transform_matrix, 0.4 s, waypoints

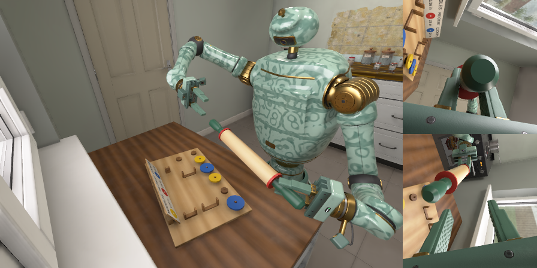R 491 -42 279, -6 95 -29, -6 29 96, 50. L 459 299 151, 61 -78 14, 2 19 98, 25. Base. Camera 807 528 520, -41 -78 -48, -87 49 -5
right matrix: -0.996 -0.059 -0.061 0.491 -0.076 0.291 0.954 -0.042 -0.038 0.955 -0.294 0.279; gripper: 0.050
left matrix: 0.789 0.017 0.615 0.459 0.601 0.189 -0.777 0.299 -0.130 0.982 0.139 0.151; gripper: 0.025
base: 0.000 0.000 0.000

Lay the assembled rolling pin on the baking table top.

right matrix: -0.996 -0.059 -0.062 0.491 -0.077 0.290 0.954 -0.051 -0.038 0.955 -0.294 0.300
left matrix: 0.846 0.017 0.533 0.438 0.533 -0.060 -0.844 0.276 0.017 0.998 -0.060 0.130; gripper: 0.001
